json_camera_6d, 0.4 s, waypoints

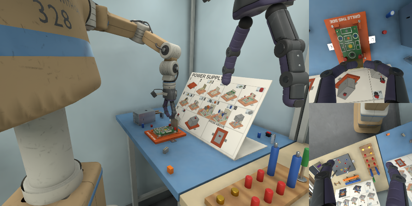R 143 -29 244, 3 96 27, -6 -26 96, 126, tips 0 -74 146, 0 74 147. L 71 72 786, 3 96 27, -32 -25 91, 13, tips 0 15 130, 0 -14 130. Base. Camera 350, -3 -96 -27
{"right": {"position": [0.143, -0.029, 0.244], "rotation": [-0.998, 0.039, -0.047, -0.056, -0.265, 0.963], "gripper": 0.126, "thumb": [0.000, -0.074, 0.146], "index": [0.000, 0.074, 0.147]}, "left": {"position": [0.071, 0.072, 0.786], "rotation": [-0.947, 0.113, -0.301, -0.320, -0.248, 0.914], "gripper": 0.013, "thumb": [0.000, 0.015, 0.130], "index": [0.000, -0.014, 0.130]}, "base": [0.000, 0.000, 0.000]}

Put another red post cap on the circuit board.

{"right": {"position": [0.143, -0.029, 0.244], "rotation": [-0.998, 0.040, -0.047, -0.056, -0.264, 0.963], "gripper": 0.126, "thumb": [0.000, -0.074, 0.146], "index": [0.000, 0.074, 0.147]}, "left": {"position": [0.028, 0.058, 0.808], "rotation": [-0.999, 0.023, 0.026, 0.019, -0.270, 0.963], "gripper": 0.021, "thumb": [0.000, 0.019, 0.130], "index": [0.000, -0.019, 0.131]}, "base": [0.000, 0.000, 0.000]}
